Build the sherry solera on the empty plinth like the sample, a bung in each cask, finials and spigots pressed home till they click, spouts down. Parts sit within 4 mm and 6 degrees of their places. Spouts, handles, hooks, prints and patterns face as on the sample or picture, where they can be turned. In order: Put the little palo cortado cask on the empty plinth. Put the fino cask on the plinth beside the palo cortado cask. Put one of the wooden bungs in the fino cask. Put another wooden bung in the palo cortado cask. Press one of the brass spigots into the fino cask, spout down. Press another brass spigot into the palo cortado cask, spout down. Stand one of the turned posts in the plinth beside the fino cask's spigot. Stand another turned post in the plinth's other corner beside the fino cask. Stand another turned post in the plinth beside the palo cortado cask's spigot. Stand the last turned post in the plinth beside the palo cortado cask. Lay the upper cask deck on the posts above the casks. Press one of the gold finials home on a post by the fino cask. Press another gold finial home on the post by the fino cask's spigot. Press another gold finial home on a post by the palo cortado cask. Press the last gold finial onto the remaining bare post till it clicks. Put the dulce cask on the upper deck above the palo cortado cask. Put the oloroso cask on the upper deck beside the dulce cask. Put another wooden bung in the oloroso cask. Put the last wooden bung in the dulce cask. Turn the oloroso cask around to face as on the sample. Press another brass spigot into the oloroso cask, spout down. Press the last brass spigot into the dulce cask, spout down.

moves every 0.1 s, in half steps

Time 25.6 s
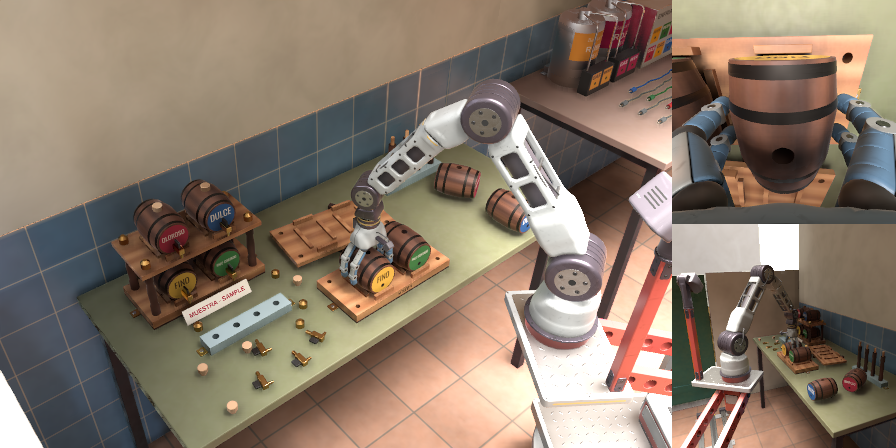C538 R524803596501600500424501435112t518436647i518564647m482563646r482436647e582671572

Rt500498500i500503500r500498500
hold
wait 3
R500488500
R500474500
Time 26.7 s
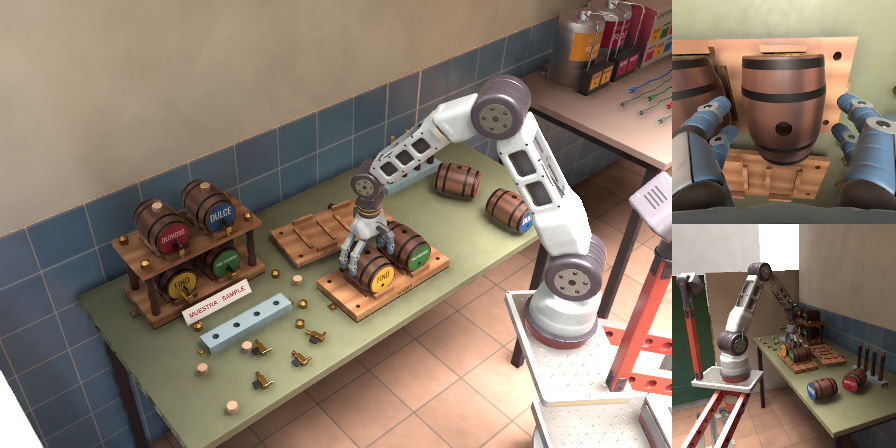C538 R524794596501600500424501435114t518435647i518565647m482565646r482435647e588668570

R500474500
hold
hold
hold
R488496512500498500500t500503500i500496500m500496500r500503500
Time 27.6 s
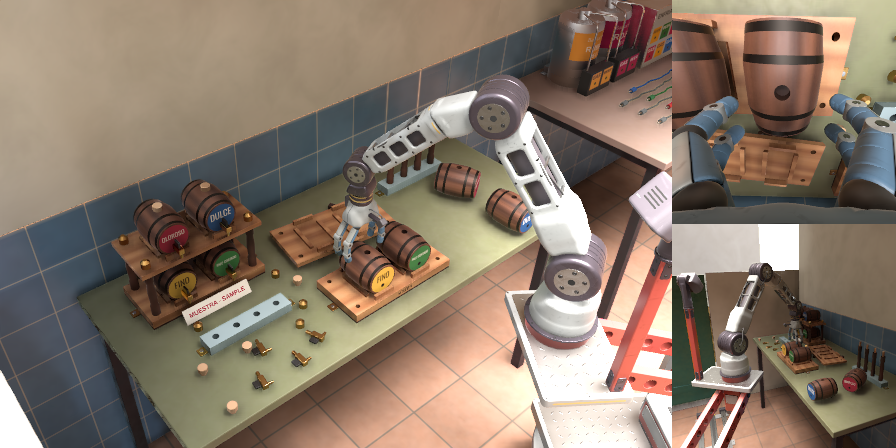C538 R518789603501600501427501431094t518445647i518555647m482554646r482445647e586669572

R436490544501484503500t500505500i500489500m500489500r500511500
R429492536501482503500t500505500i500489500m500489500r500511500
R424494527501480503500t500506500i500489500m500488500r500511500
R425500516501480503500t500508500i500489500m500488500r500512500
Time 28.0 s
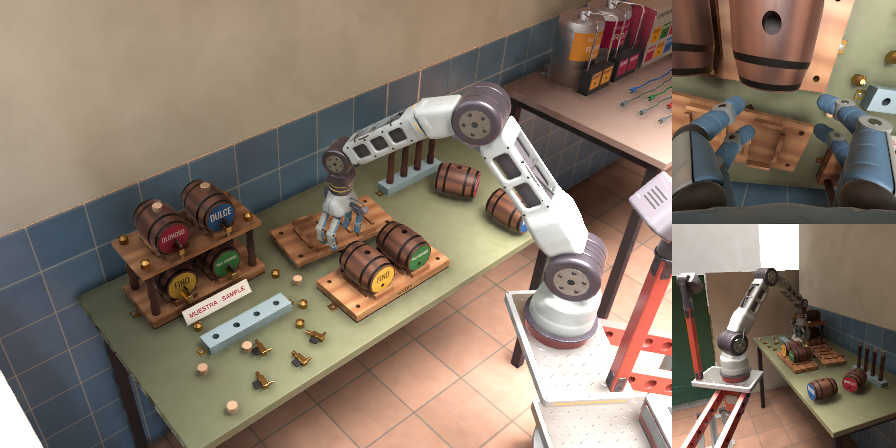C538 R504787610500600501436500423074t518452647i518542647m482541646r482458647e578676576

R429508507501480503500t500509500i500488500m500488500r500512500
R432520495501480503500t500509500i500489500m500490500r500511500
R433532487501480503500t500509500i500495500m500495500r500505500
R438544481501480503500t500509500i500496500m500496500r500504500
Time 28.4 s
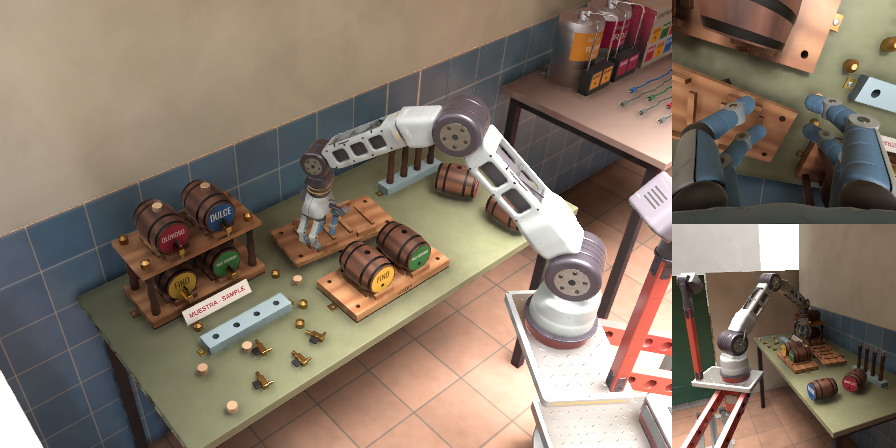C538 R490790610498600501448500415050t518463647i518530647m482529646r482471647e568685578

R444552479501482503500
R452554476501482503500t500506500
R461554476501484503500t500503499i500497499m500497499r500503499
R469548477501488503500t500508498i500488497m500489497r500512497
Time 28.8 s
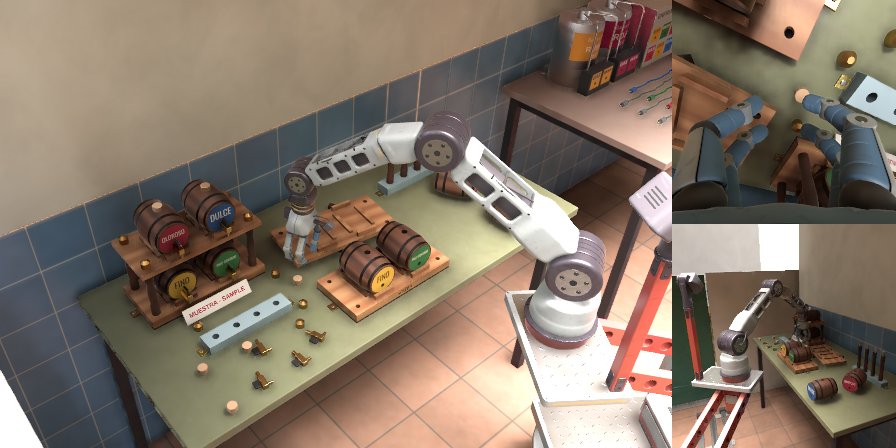C538 R480801606497600501459500409040t518471647i518527646m482526646r482473647e560694577

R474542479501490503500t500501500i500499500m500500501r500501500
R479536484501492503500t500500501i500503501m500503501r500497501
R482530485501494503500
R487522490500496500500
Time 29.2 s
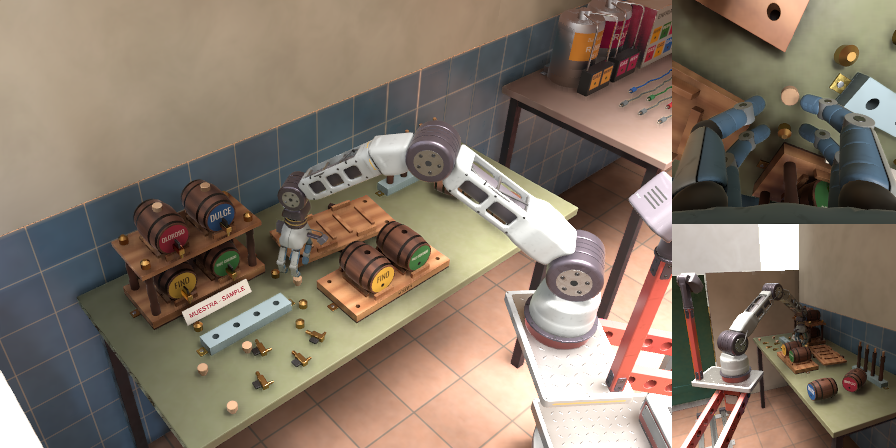C538 R475808602496600502464500407037t518473647i518526646m482526646r482474646e555699576

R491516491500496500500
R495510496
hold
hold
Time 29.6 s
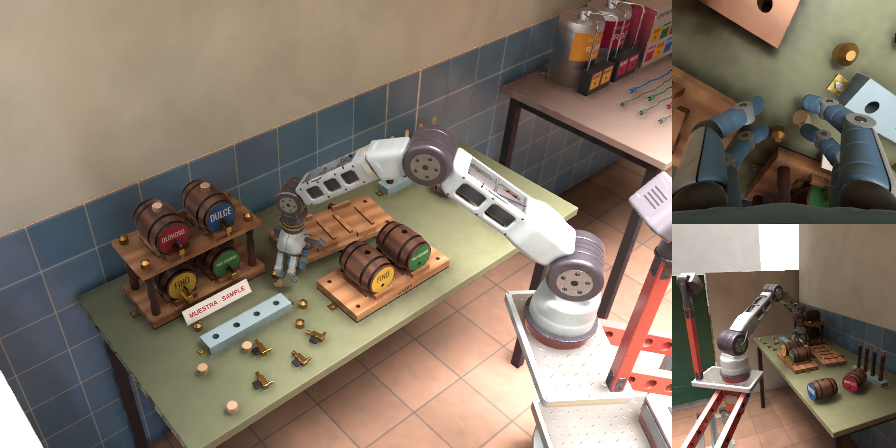C538 R474811601496600502466500406038t518473647i518527647m482526646r482473647e554701575

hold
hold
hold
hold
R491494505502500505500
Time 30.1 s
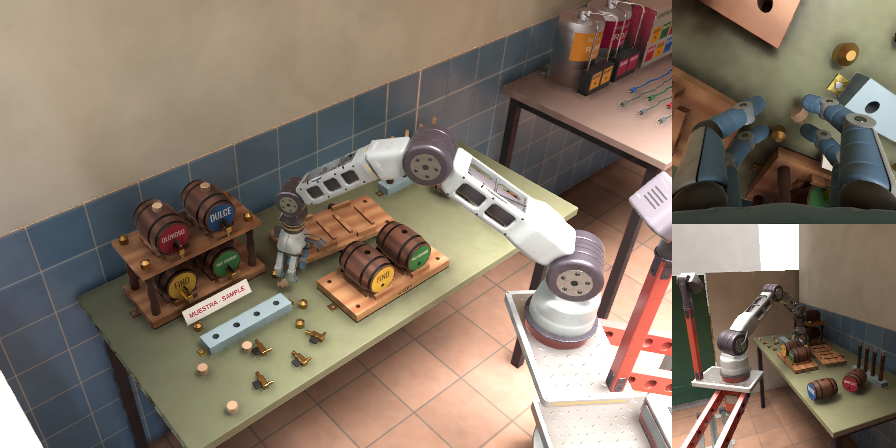C538 R474811601496600502466500406038t518473647i518527647m482526646r482473647e554701575

R482488511504500511500
R476486515506500516500
R473488516509500519500
R473494516508500521500
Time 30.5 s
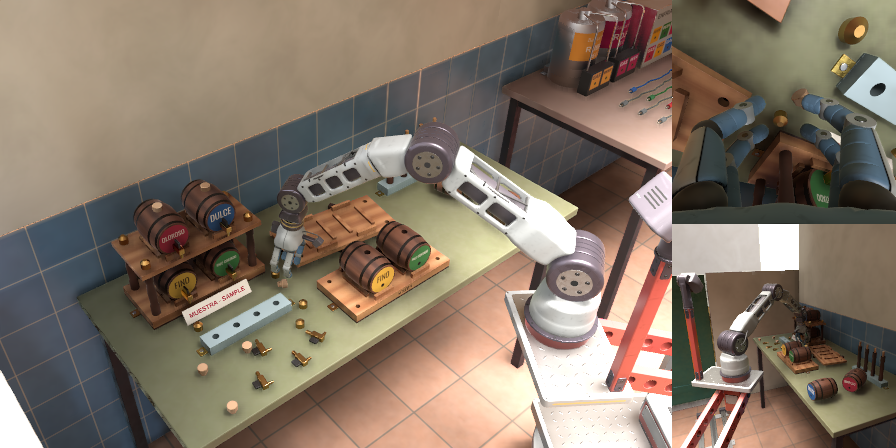C538 R469808604486599506466501406038t518473647i518527647m482526646r482473647e555699575

R472498518507500523500
R475504517506500520500
R476504513508500517500
R480508511505500513500
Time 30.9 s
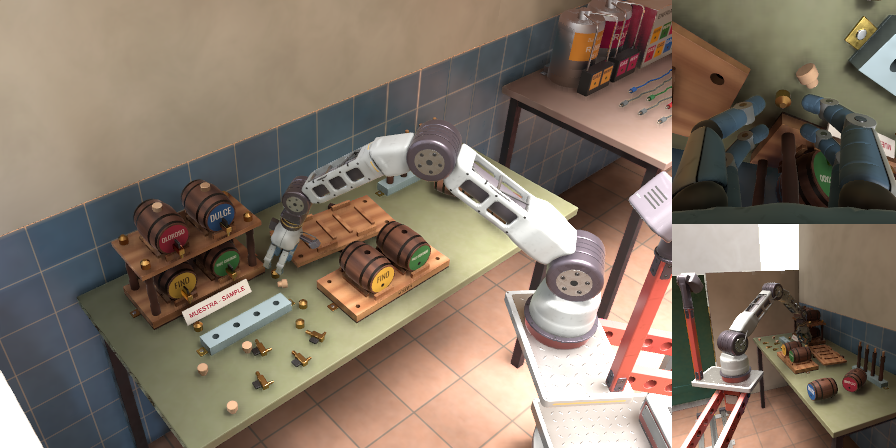C538 R463808607473596510466500406038t518473647i518527647m482526646r482473647e556698576

R485508509504500511500
R492506507
R497502503
hold
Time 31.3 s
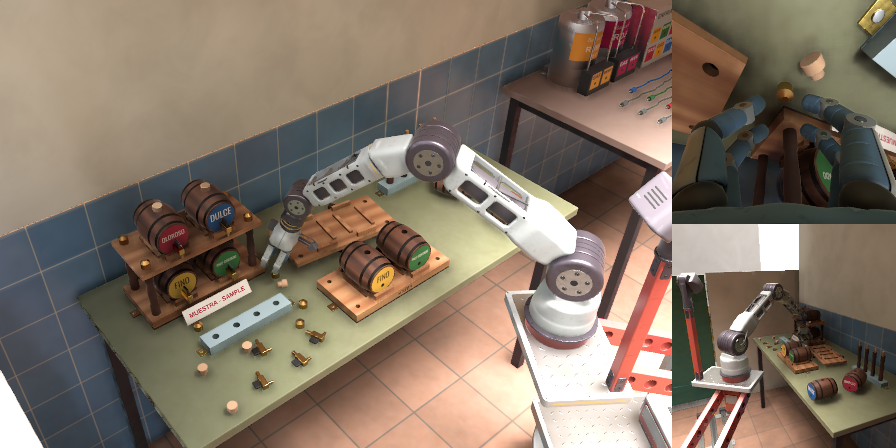C538 R461809609468594512466501406038t518473647i518527647m482526646r482473647e556699576

hold
R504496495500496496500
R511492490501490492500
R516490485501482487500
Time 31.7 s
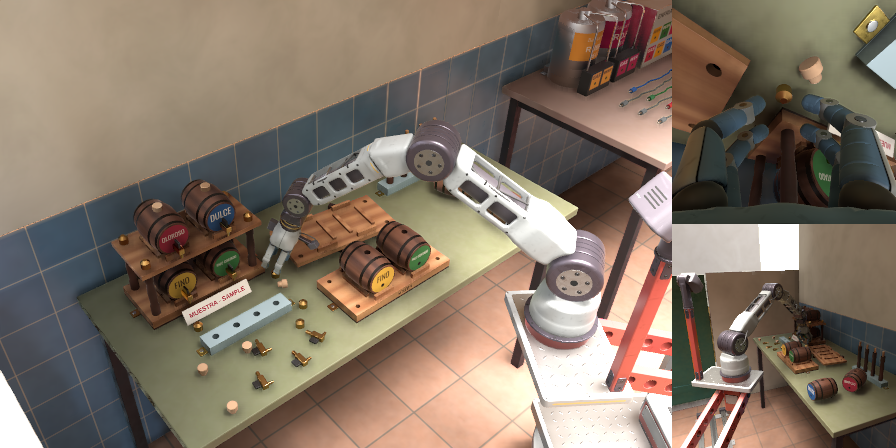C538 R463808607471595511470502405038t518473647i518527647m482526646r482473647e556699576

R518492484501476483500
R519494482500472480500
R522496481501470478500
R522500481499468478500
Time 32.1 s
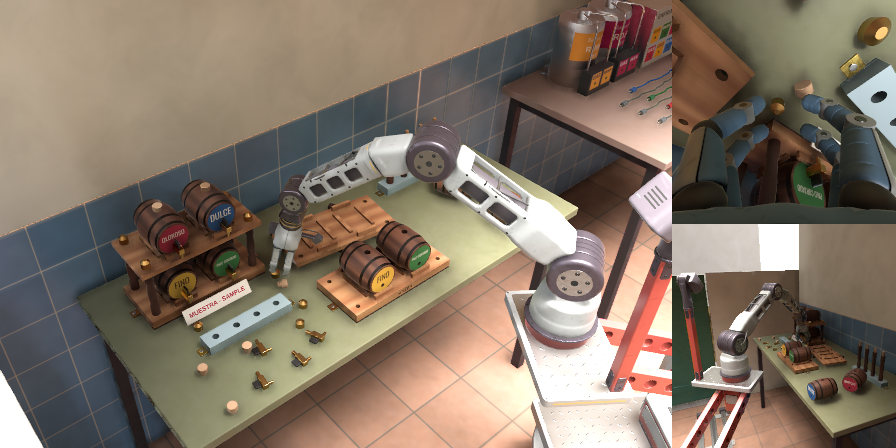C538 R467807604482598507490505401038t518473647i518527647m482526646r482473647e556699575

R519506482497468479500
R517510486496470480500
R517514486497472483500
R514514489498476486500
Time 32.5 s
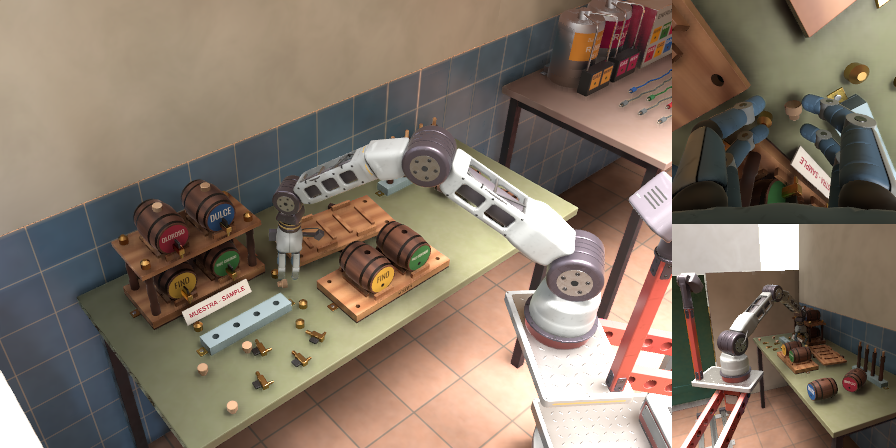C538 R471809600494600502511503401038t518473647i518527647m482526646r482473647e554702575

R511516490497480488500
R508516493498486490500
R505512494499490493500
hold
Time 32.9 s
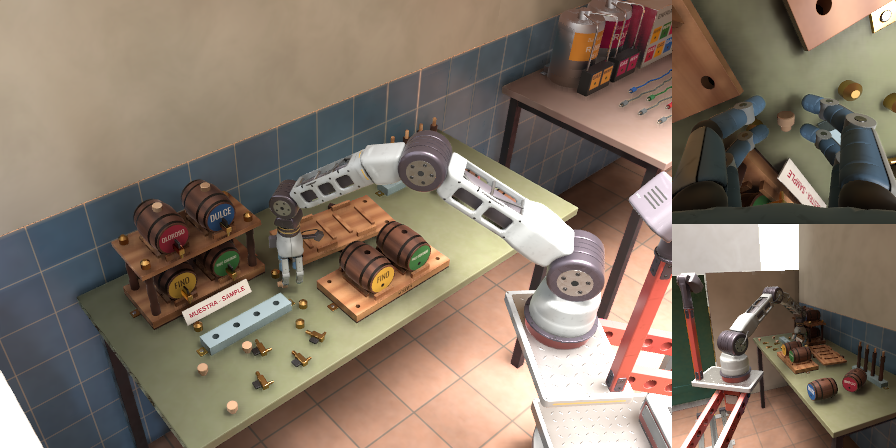C538 R472812599500600501521501402038t518473647i518527647m482526646r482473647e552705575

R501502498498498499500
hold
hold
R502506501
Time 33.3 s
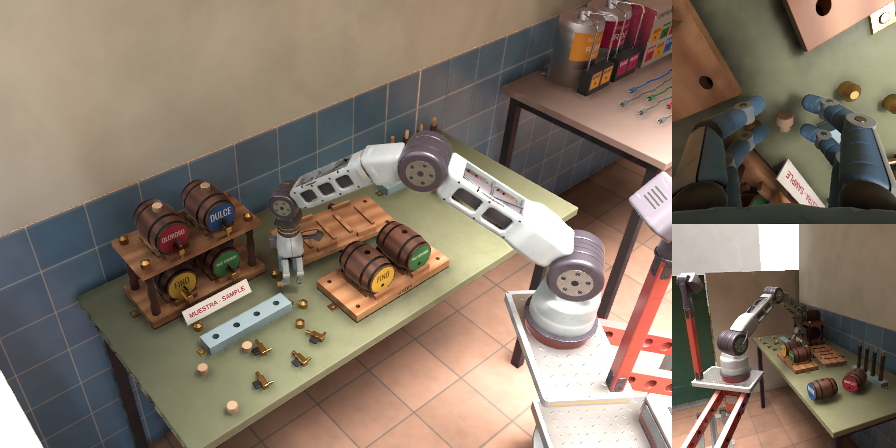C538 R473812599500600500521500402038t518473647i518527647m482526646r482473647e551705575

R502514501
R500522500
R500526500
R499524502
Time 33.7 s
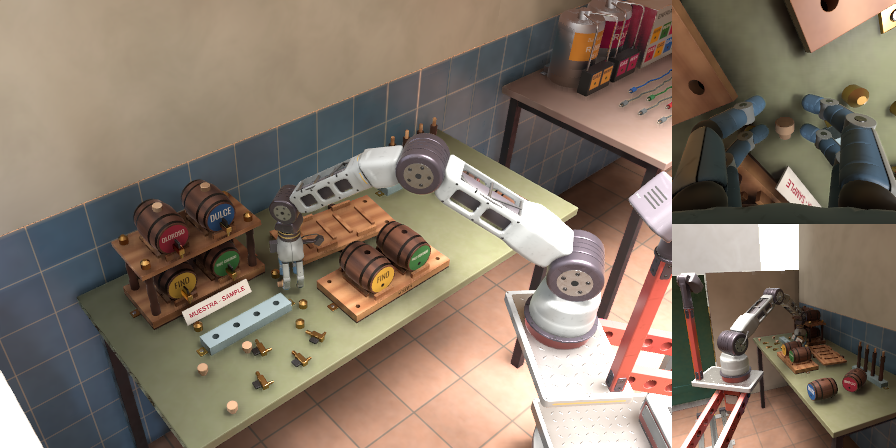C538 R473817599500600500521500402038t518473647i518527647m482526646r482473647e551707575

R499520502
R500514500
R501508498
R500504500
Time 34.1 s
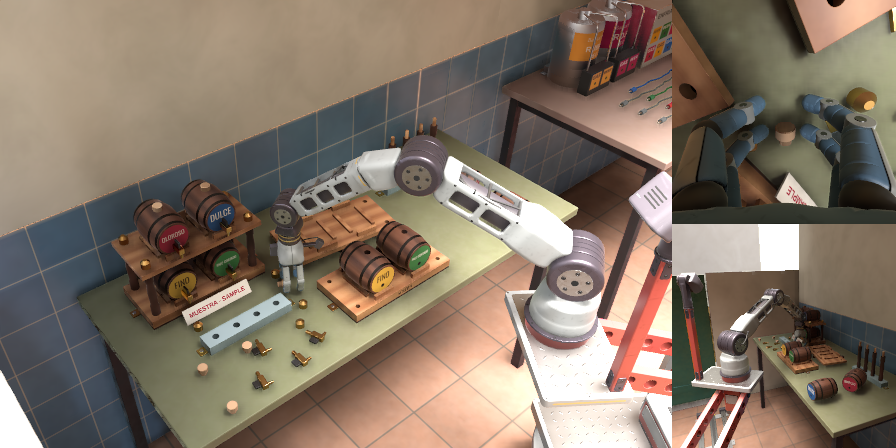C538 R473819599500600500521500402038t518473647i518527647m482526646r482473647e550708576

hold
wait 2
Rt500503500i500498500m500499500r500502500
Rt500506500i500495500m500495500r500505500
Rt500509500i500492500m500492500r500509500
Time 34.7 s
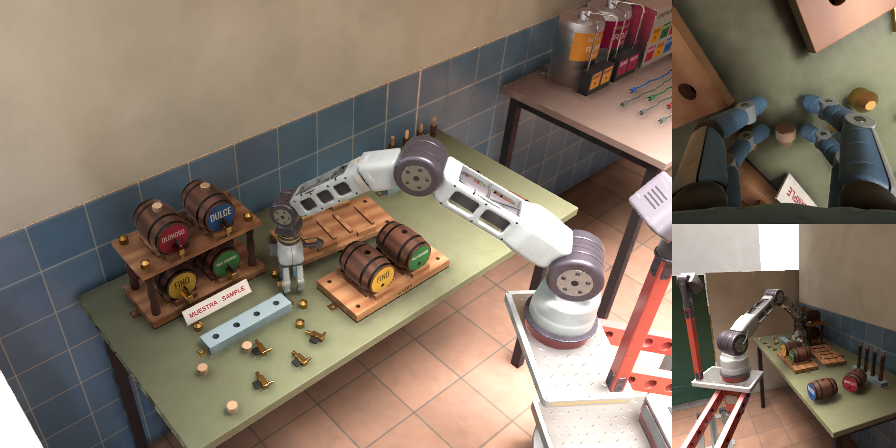C538 R473819599500600500521500402033t518476647i518525647m482525646r482475647e550709576

Rt500506500i500490500m500490500r500507500
Rt500506500i500495500m500495500r500505500
Ri500495500m500495500r500505500
Rt500503499i500497499m500496499r500505499
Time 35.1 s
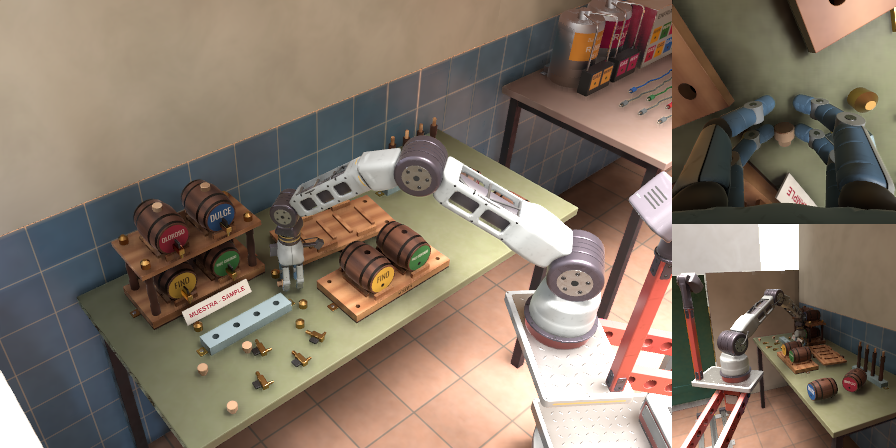C538 R473819599500600500521500402017t518484647i518517647m482519647r482481647e550708576

Rt500506497i500492496m500490496r500511496
Rt500509496i500488495m500485494r500515494
Rt500507497i500490496m500485494r500515494
Rt500504498i500493497m500484494r500516494
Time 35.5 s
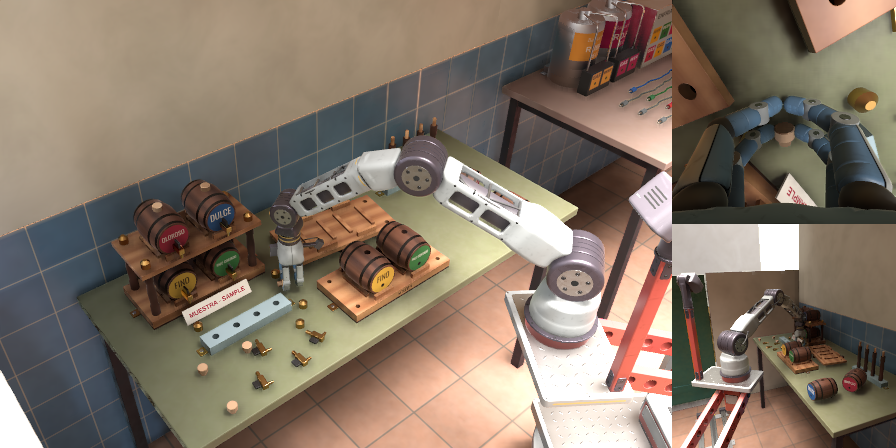C538 R473819599500600500521500402000t518492643i518506642m482518646r482483646e550709576

Ri500497499m500485494r500515494
Rt500500499i500499500m500487495r500513495
Rt500494502i500508503m500496498r500504498
R501494498503498499500m500496499r500504499
R502486495506494501500t500499501i500502501m500491497r500509497
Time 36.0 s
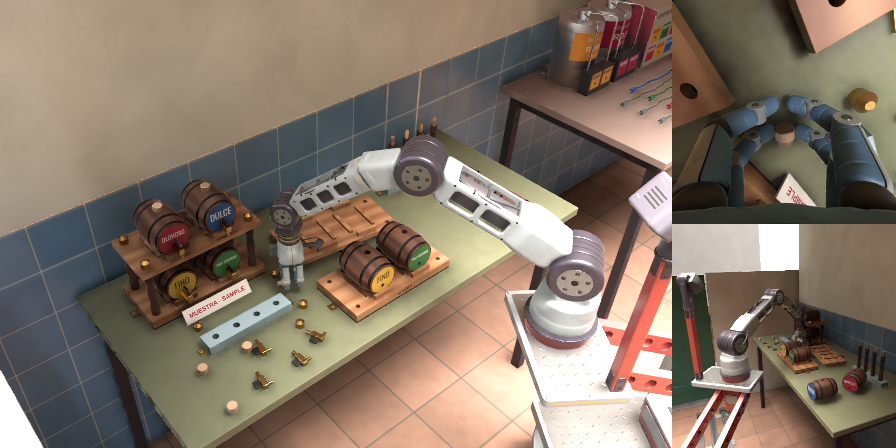C538 R473819599501600501522501402008t518487645i518512644m482519646r482482646e550708575

R507478490510488502500t500506498i500492497m500484494r500515494
R508476486514482502500i500491496m500483494r500516494
R509472484522478501500m500484494
R510472483524474500500
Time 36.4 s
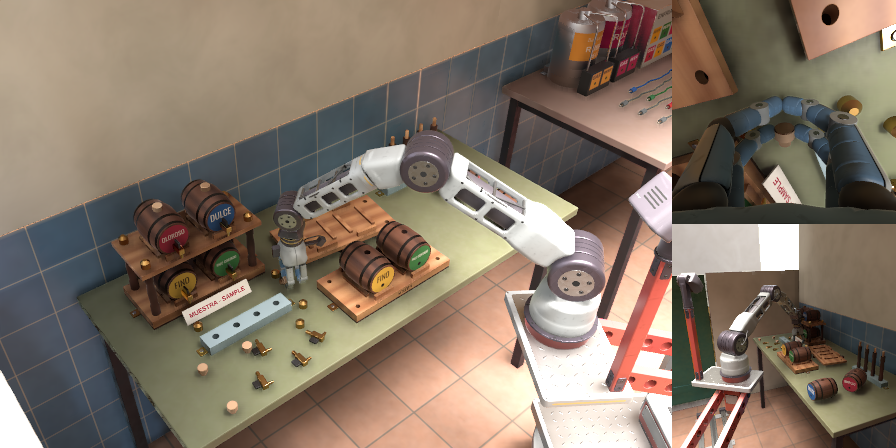C538 R474814597498599513534512407000t518492643i518505642m482518646r482483646e552702571

R513472482527472499500t500495502i500506503m500494498r500506498
R513476482527470499500t500494502i500509503m500496499r500504499
R513478482528470497500t500496501i500506502m500494498r500506498
R513478482528472495500t500503499i500496499m500487496r500512496
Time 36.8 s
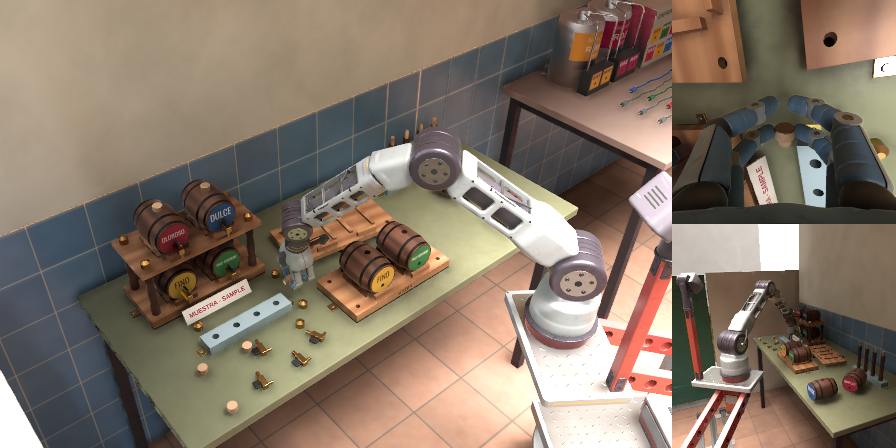C538 R477809594495595530552528420009t518487645i518512644m482518646r482482646e555695563

R513482482528474495500t500507497i500490496m500483493r500516494
R514484480527474493500
R515486482528474491500t500503499i500495498m500484494
R514486480529474489500t500499501i500501501m500489496r500512496
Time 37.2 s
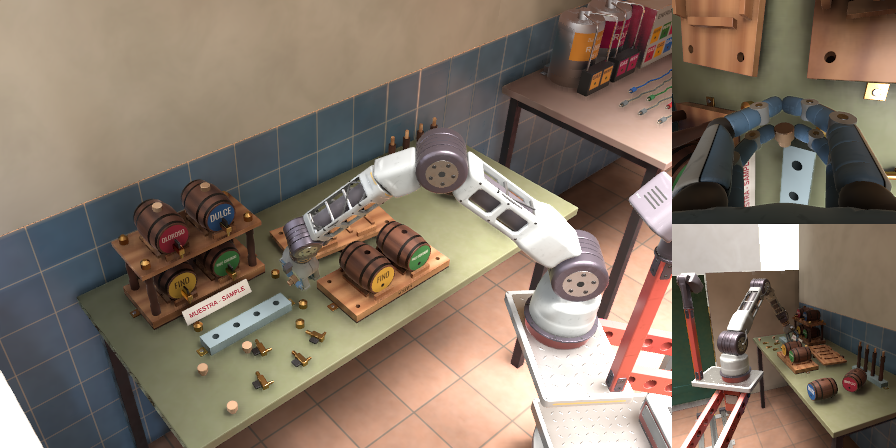C538 R480805590493588547567539437000t518492643i518505642m482517646r482483646e557692556

R515488481529474489500t500494503i500509503m500497499r500504499
R516492479529474489500t500494502
R516494479530476487500t500499500i500501500m500490497r500509497
R514496478528478486500t500506497i500492496m500484494r500515494
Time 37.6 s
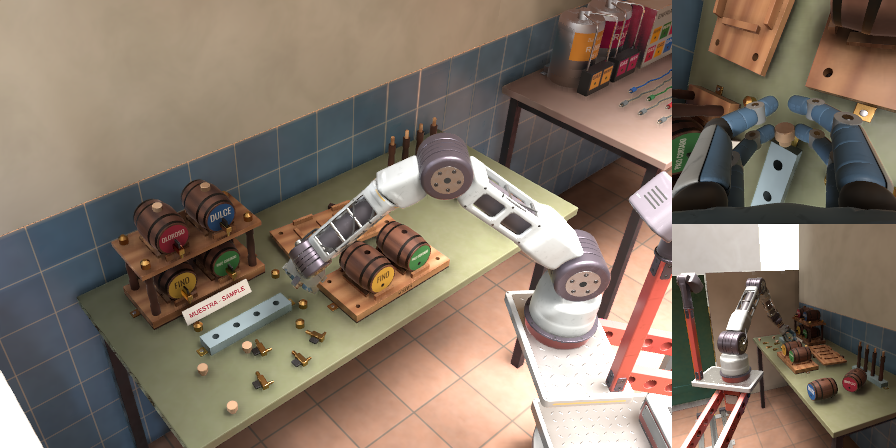C538 R483803587490577562580543459007t518488645i518511644m482518646r482482646e558690549

R516498479529478485500t500507497i500490496m500483494r500516494
R518502480529478485500m500484494
R517506477530480483500i500497499
R516508479530482483500t500496502i500506503m500494498r500506498
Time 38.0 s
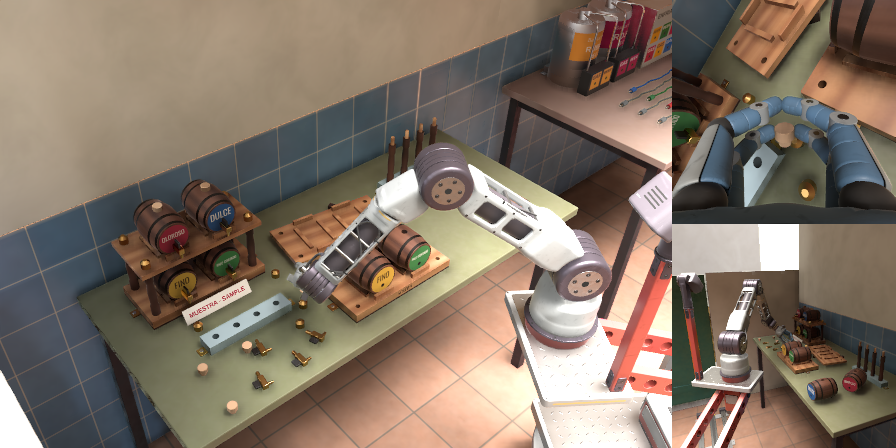C538 R486803583488565575590540480000t518492643i518505642m482518646r482483646e557692542

R515508476531482481500t500494503i500509504m500496499r500504499
R516510479531482481500t500496502i500506502m500494498r500506498
R519512478531484479500t500503498i500496498m500487495r500513495
R518514480531486479500t500507497i500490496m500483494r500516494
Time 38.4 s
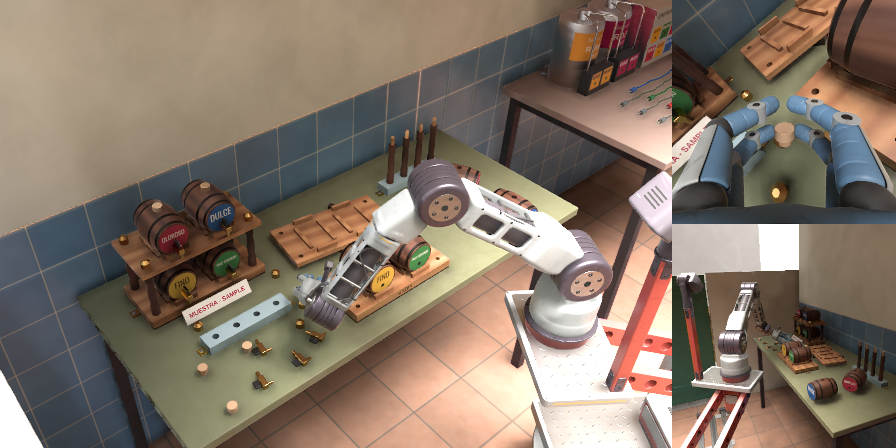C538 R489804579486549586596529499003t518490644i518509643m482518646r482483646e554697535

R517516477531486479500m500484494
R516518479530488478500i500496498
R519520478530490478500t500499500i500501500m500488496r500512496
R517522481527492479500t500494502i500509503m500496499r500504499
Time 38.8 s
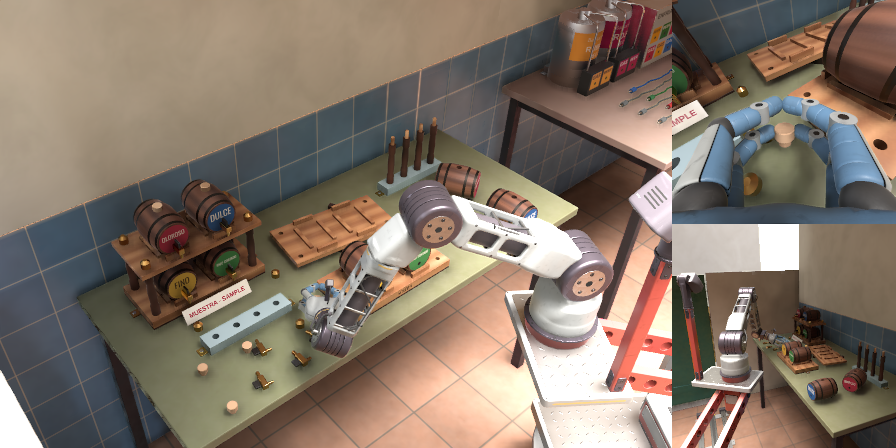C538 R492808575485533593598513511000t518491643i518506642m482518646r482483646e550705528

R515520481524492482500
R511518485520494485500t500499501i500501501m500490497r500509497
R510516487517496488500t500506498i500491496m500484494r500516494
R509514491511498490500t500507497m500484494
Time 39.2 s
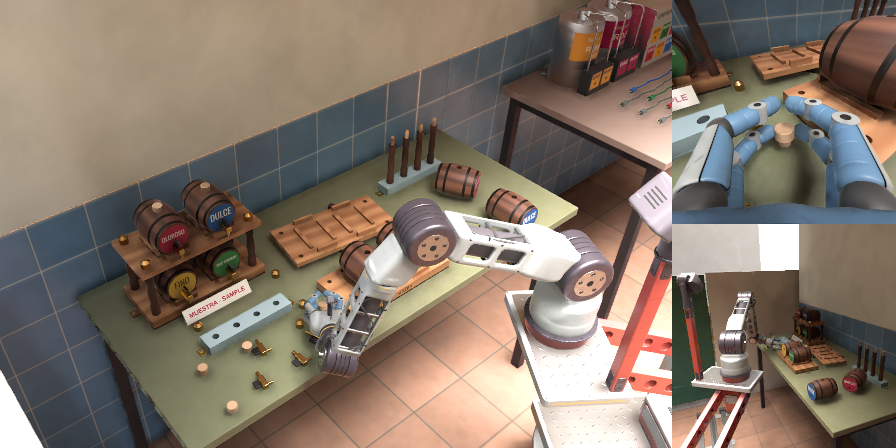C538 R495811572484522596599501516000t518491644i518507642m482518646r482483646e547713523

R505506494507498494500r500516494
Rt500502499i500498499
Rt500495502i500506503m500494498r500506498
Rt500493503i500509504m500496499r500504499
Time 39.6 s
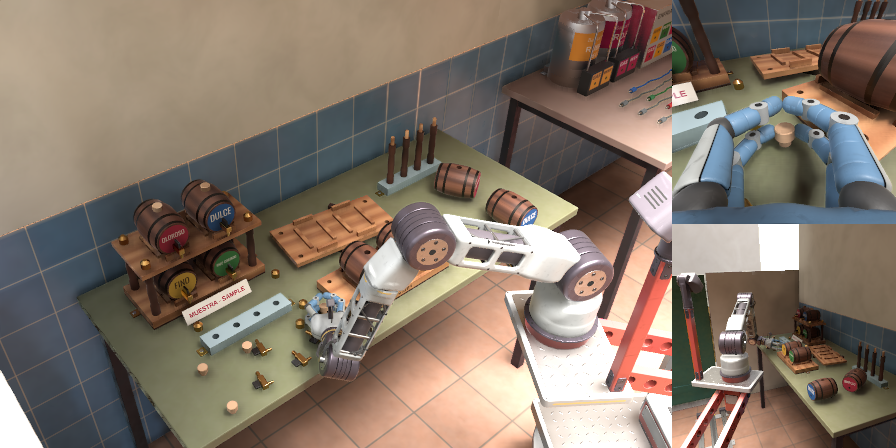C538 R495811571484520597599499517002t518490644i518508643m482518646r482482646e546715522

Rt500496502i500505502m500494498r500506498
R500502500t500503498i500496498m500487495r500513495
R500504500t500507497i500490496m500483494r500516494
R500506500
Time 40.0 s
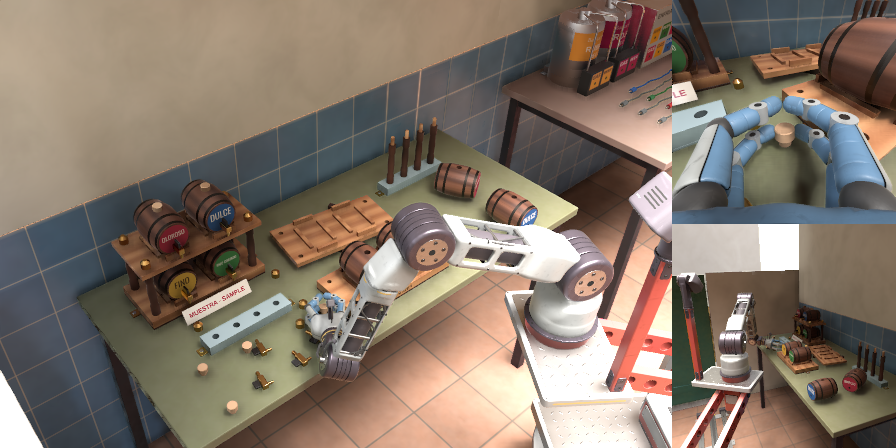C538 R495812571484520597599499517000t518492643i518506642m482518646r482483646e546715522

R500508500i500496498m500484494
R500508500t500499500i500501500m500488495r500512496
R500506500t500494502i500509503m500496499r500504499
R500504500
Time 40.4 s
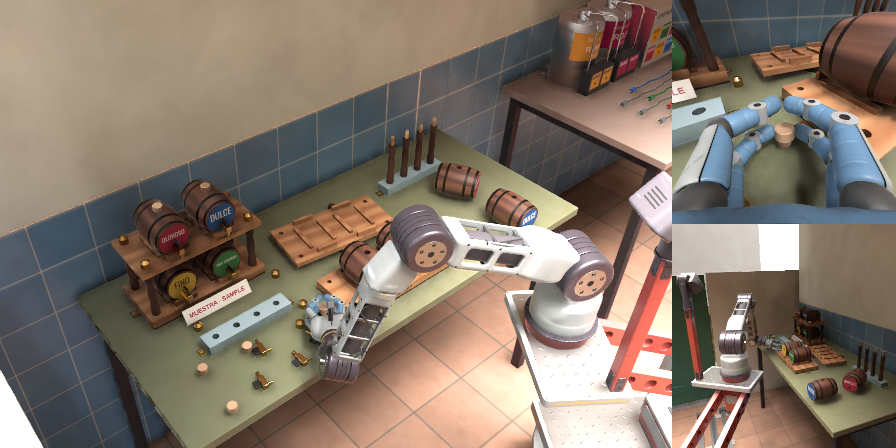C538 R495813571484520597599499517005t518488644i518510643m482518646r482482646e546716522

Rt500499501i500501501m500490497r500510497
Rt500506498i500491497m500484494r500516494
Rt500507497i500490496m500483493
hold
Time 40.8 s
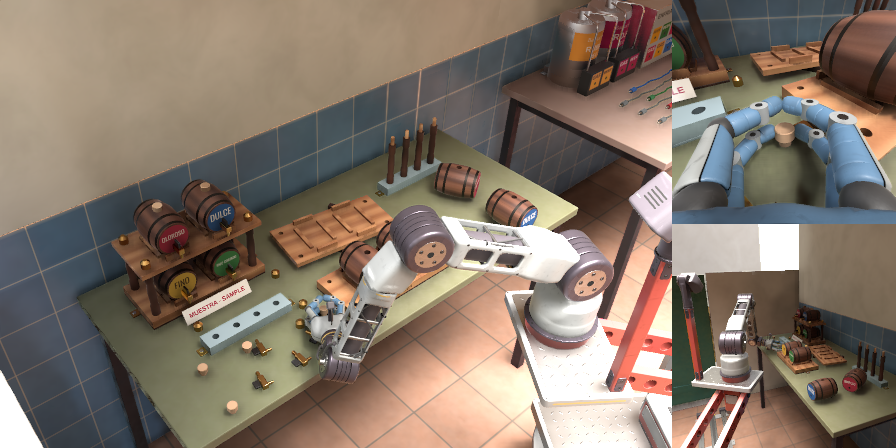C538 R495813571484521597599499517000t518492643i518505642m482518646r482483646e546717522

Rt500502499i500498499m500485494
Rt500499500i500501500m500487495r500513495
Rt500491502i500510502m500497498r500503498
Rt500482503i500520504m500508500r500492500
Rt500481503i500522504m500511500r500488500
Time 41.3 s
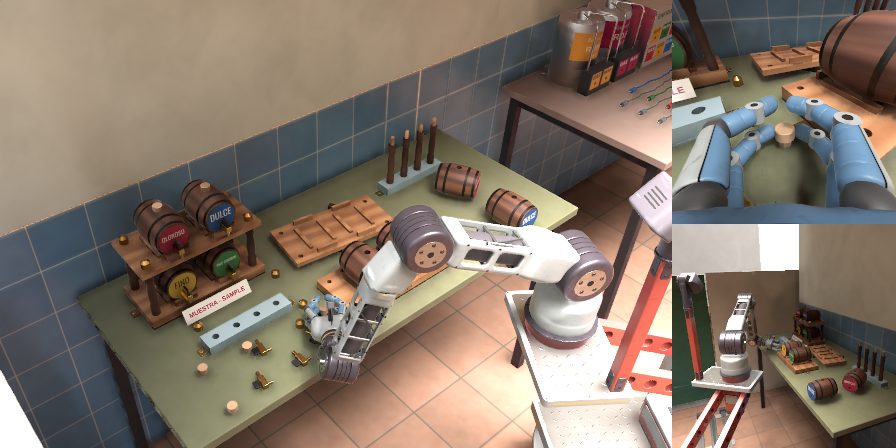C538 R495813571484521597599499517015t518483645i518514644m482520646r482481646e546717522

Rm500512501r500487501
Rm500506501r500493501
hold
hold
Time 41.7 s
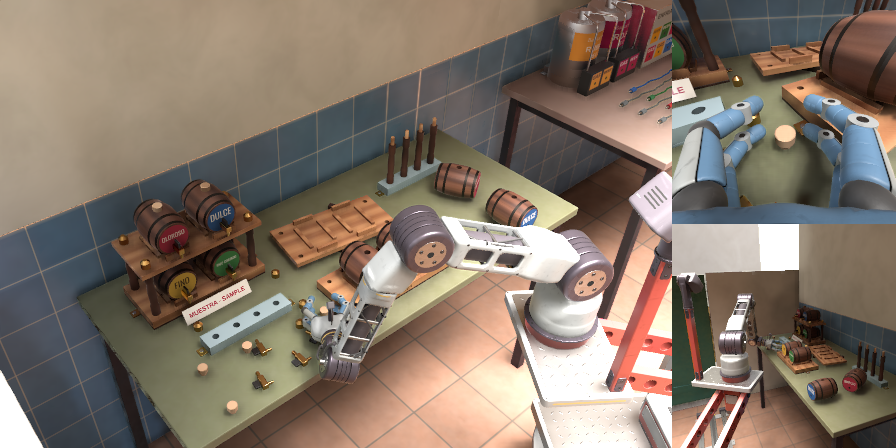C538 R495813571484521597599499517042t518471646i518529646m482530647r482470647e546717522

Rr500501500
hold
hold
R500482500m500499500
R500464500497500501500t500504499i500494499m500493498r500506498
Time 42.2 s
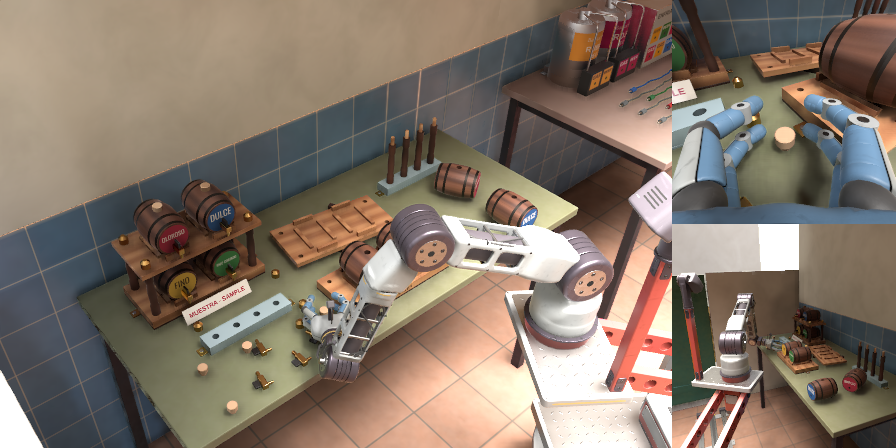C538 R495811571484521596599499517042t518471646i518529646m482529647r482471647e546716522

R500460500491502505500t500501500i500499500m500498500r500502500
R498472499483504508500t500502500i500498500m500497500r500503500
R498478499475506511500t500506499i500492498m500492498r500508498
R498478499469506515500t500501500i500499500m500499500r500501500
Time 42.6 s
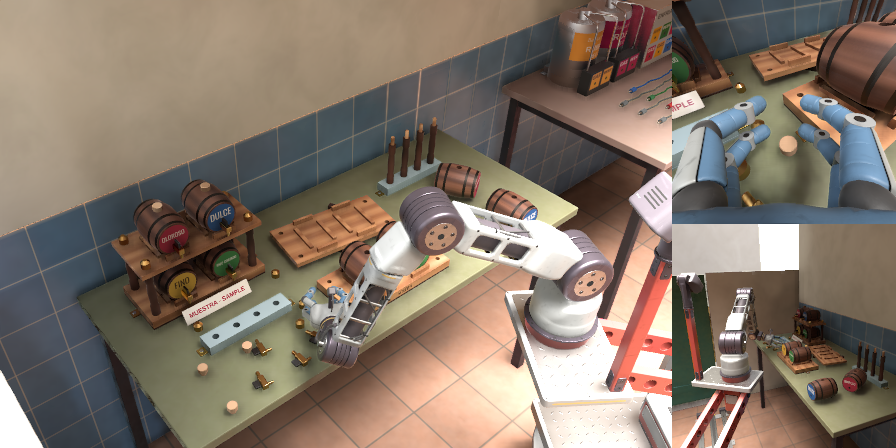C538 R495806571485532594599507514031t518476646i518523645m482522645r482477645e550707524

R498478499466508517500i500502501m500503501r500498501
R498478499465510519500t500497501m500505501
R496480498464510517500
R496482498464512517500
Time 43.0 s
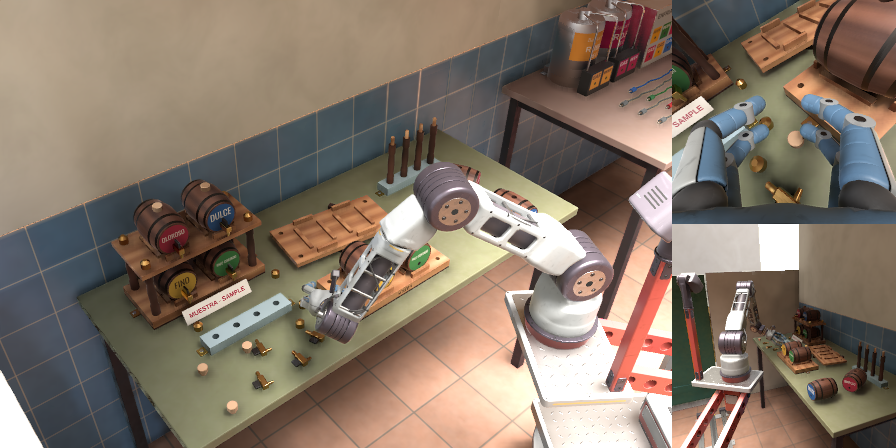C538 R495802570485552584598522504038t518473647i518527647m482526646r482474647e557695529

R496482498463514514500r500499500
R497482497463514514500
R496484498463514514500
R495490498466516513500
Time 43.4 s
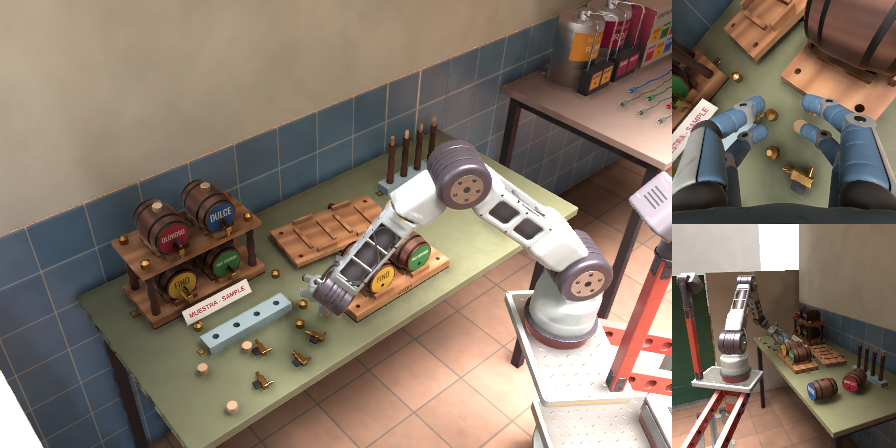C538 R494800569487570570594531487038t518473647i518527647m482527646r482473647e563686535

R495500498464518512500
R495506498465518510500
R496510500465520510500
R496512500465520508500
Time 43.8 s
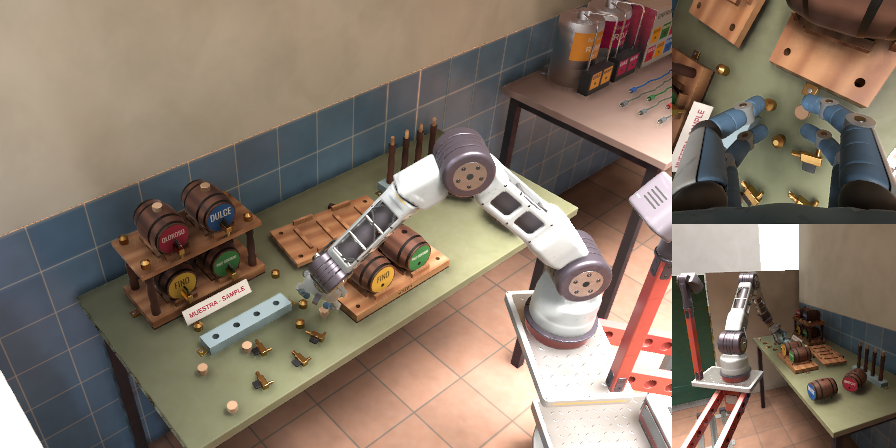C538 R493802568489584553589532467038t518473647i518527647m482527646r482473647e565682541

R497512501464520508500
R499512502464520506500
R499514502464522506500
R498514504465522504500
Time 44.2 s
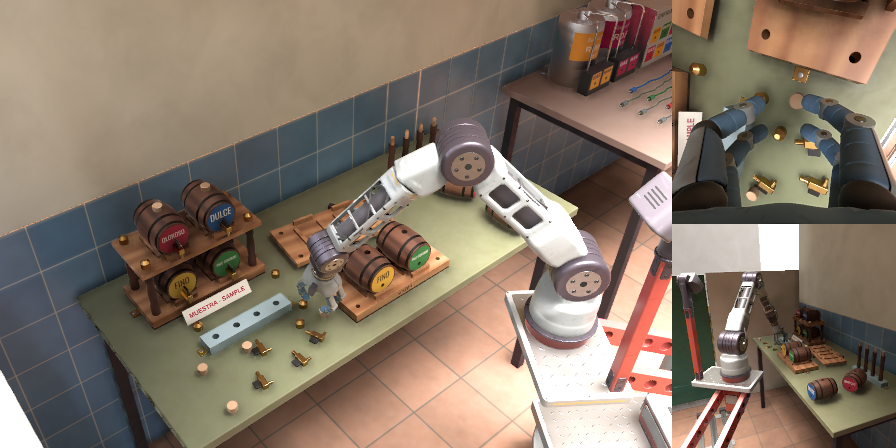C538 R493805568492594532581525447038t518473647i518527647m482527646r482473647e566681547

R498514504466522502500
R499516502467522500500
R499518502467522500500
R499516502470520499500
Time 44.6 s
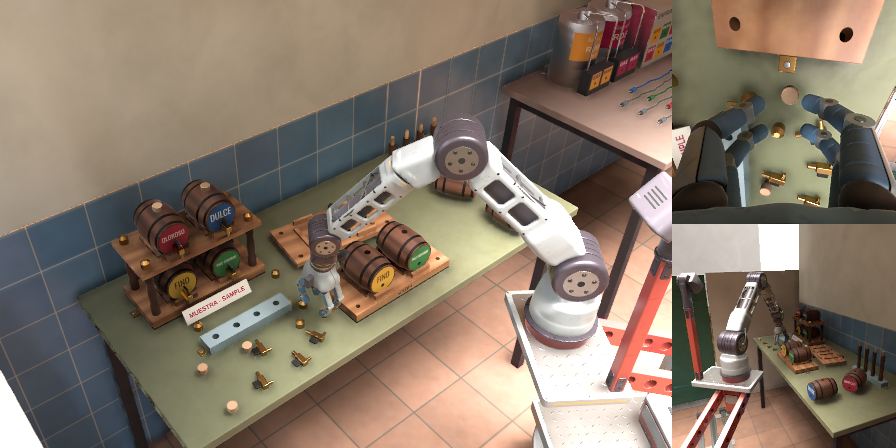C538 R493808568494599511572512431038t518473647i518527647m482527646r482473647e566682554

R499514502475518497500
R497512501479514497500
R499512502486510498500
R502510501489508500500
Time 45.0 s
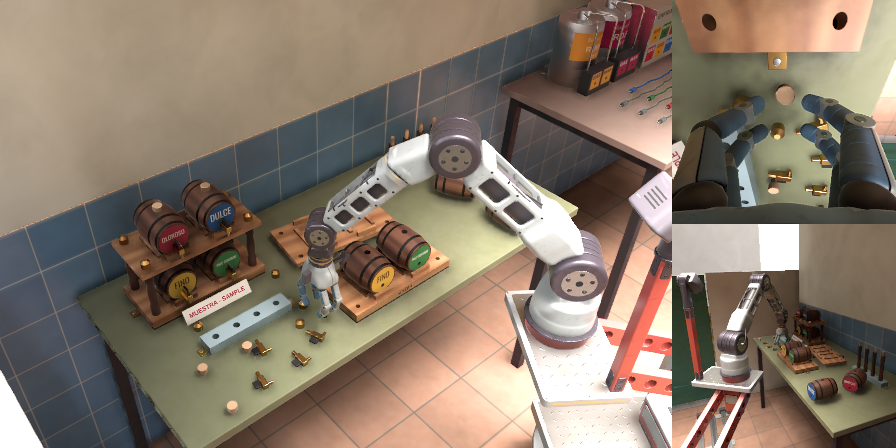C538 R493810568496600499565501424038t518473647i518527647m482527646r482473647e564684559

hold
hold
hold
R500506500
R497512501498500499500
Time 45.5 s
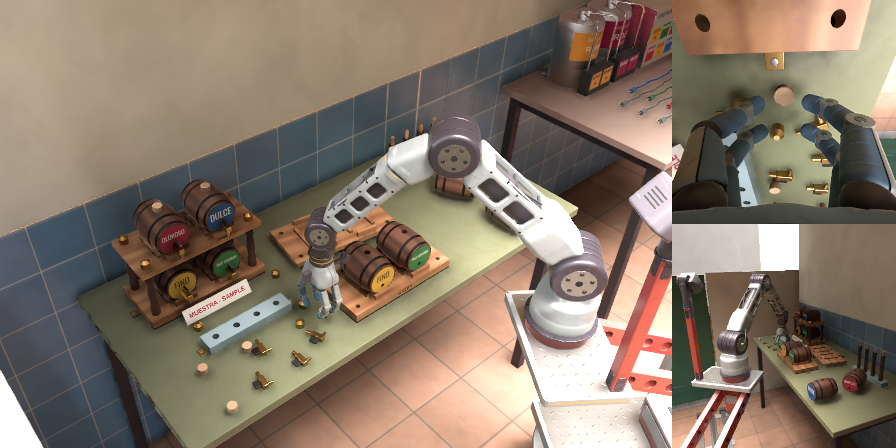C538 R493811568496600497564500423038t518473647i518527647m482527646r482473647e563685559

R497520501
R500522500
R501522498
R500518500
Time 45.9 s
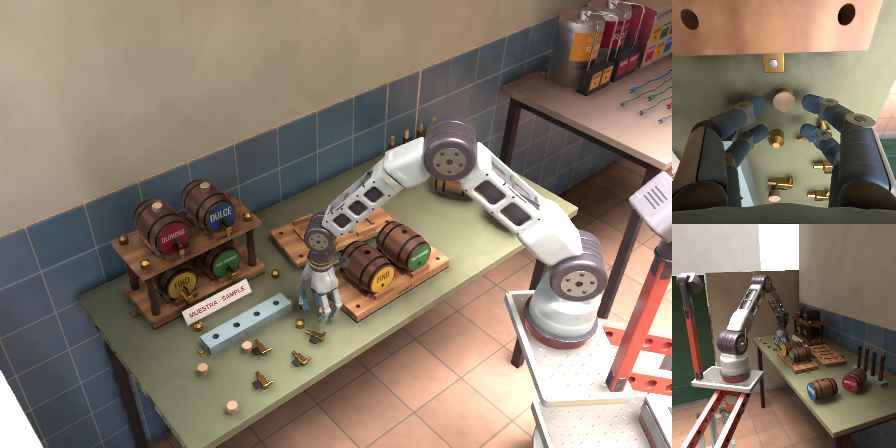C538 R493815568497600496564499423038t518473647i518527647m482527646r482473647e561687560

R500512500
R500506500
R500504500
hold
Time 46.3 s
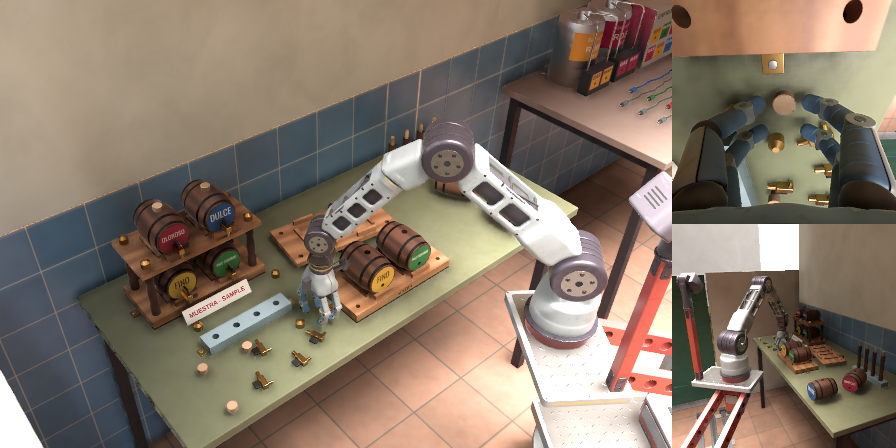C538 R492817568497600496564499423038t518473647i518527647m482527646r482473647e560688560

hold
hold
Rt500503500i500496500m500497500r500504500
Rt500507500i500493500m500493500r500507500
Rt500510500i500490500m500490500r500510500
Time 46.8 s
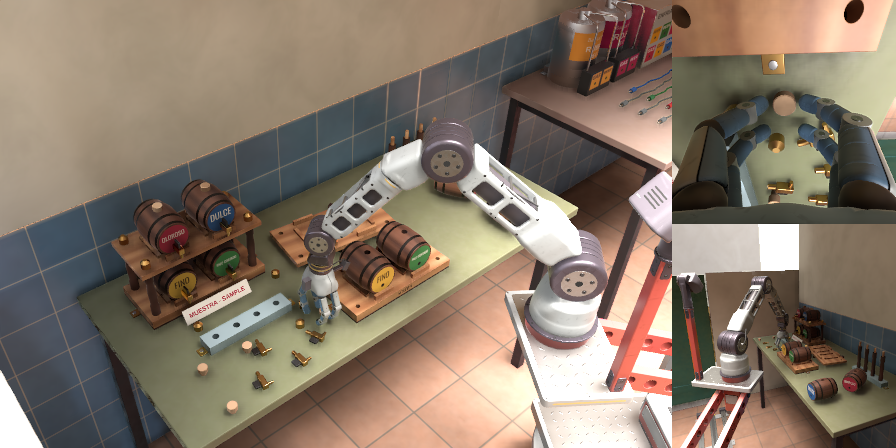C538 R492817568497600496564499423028t518478647i518522647m482523646r482478647e560688560

Rt500510500m500489500
Rt500507498i500489497m500490497r500511497
Rt500516492i500474488m500477489r500525488
Rt500525486i500461477m500468480r500534479
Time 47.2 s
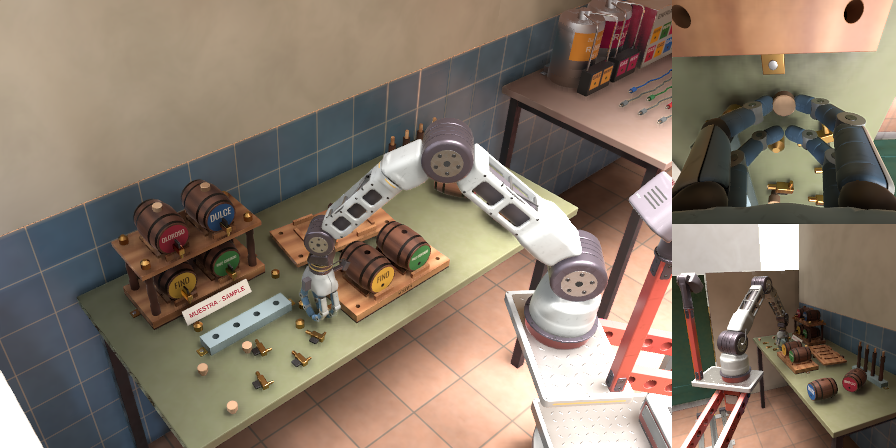C538 R492817568497600496564499423018t518483646i518517646m482506642r482495642e560688560

Ri500463479m500475485r500526484
Rt500527487i500461478m500476486r500524486
Rt500527486i500460476m500475485r500525485
hold
Ri500460477
Rt500526487i500461478m500476486r500524485
R500496500
R505482504500502500500t500525488i500462479m500477486r500523486
